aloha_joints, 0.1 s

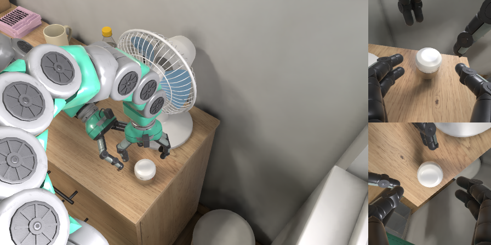R joints -6 4 -23 28 53 21 36, 476 -56 126, 0 0 -100, 67 -74 -1, 82, tips 0 -50 145, 12 49 147, -12 49 146. L joints -4 12 30 30 8 15 -33, 481 -4 89, -8 -88 -47, -100 6 7, 82, tips 0 50 146, 12 -49 147, -12 -49 147. Camera 54 -341 923, 57 24 -79, 47 -88 7
[-0.074, 0.210, 0.525, 0.522, 0.146, 0.263, -0.580, 0.65, 0.000, 0.050, 0.146, 0.012, -0.049, 0.147, -0.012, -0.049, 0.147, -0.109, 0.075, -0.409, 0.488, 0.929, 0.367, 0.636, 0.65, 0.000, -0.050, 0.145, 0.012, 0.049, 0.147, -0.012, 0.049, 0.146]

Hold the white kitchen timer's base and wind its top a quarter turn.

[-0.074, 0.210, 0.525, 0.522, 0.146, 0.263, -0.581, 0.65, 0.000, 0.050, 0.146, 0.012, -0.049, 0.147, -0.012, -0.049, 0.147, -0.109, 0.075, -0.409, 0.488, 0.929, 0.367, 0.636, 0.66, 0.000, -0.051, 0.145, 0.012, 0.049, 0.147, -0.012, 0.049, 0.146]
